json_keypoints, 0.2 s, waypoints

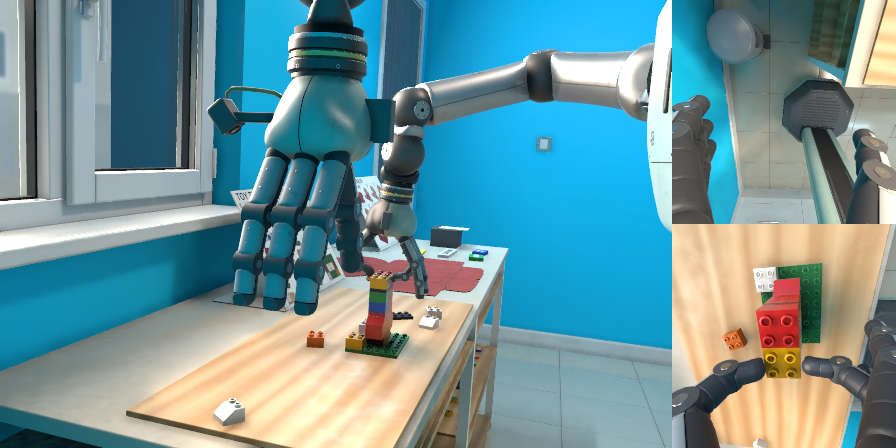R 529 -339 140, 12 0 -99, -99 -8 -12, 30, tips 0 -25 129, 23 79 145, 0 23 130, -23 77 145. L 395 290 279, 0 0 -100, 0 -100 0, 126, tips 0 76 145, 23 -74 147, 0 -74 147, -23 -74 147. Base. Camera 214 725 373, 36 -93 -12, -93 -36 5
{"right": {"points": [514.7, -338.5, 259.1, 553.6, -336.9, 142.9, 504.2, -340.8, 137.0], "thumb": [0.0, -24.8, 129.0], "index": [23.0, 78.8, 145.0], "middle": [0.0, 22.8, 129.7], "ring": [-23.0, 77.4, 145.1]}, "left": {"points": [395.0, 289.6, 399.5, 394.8, 216.7, 279.4, 394.8, 362.8, 279.5], "thumb": [0.0, 75.7, 144.9], "index": [23.0, -74.1, 146.5], "middle": [0.0, -74.1, 146.5], "ring": [-23.0, -74.1, 146.5]}, "base": [0.0, 0.0, 0.000]}

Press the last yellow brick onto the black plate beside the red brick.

{"right": {"points": [514.3, -338.6, 269.1, 560.8, -336.2, 153.9, 496.5, -341.4, 146.1], "thumb": [0.0, -32.8, 129.0], "index": [23.0, 95.8, 135.0], "middle": [0.0, 29.7, 130.7], "ring": [-23.0, 94.4, 136.1]}, "left": {"points": [395.0, 289.7, 399.2, 394.9, 216.6, 279.2, 394.9, 362.7, 279.2]}, "base": [0.0, -0.1, 0.000]}
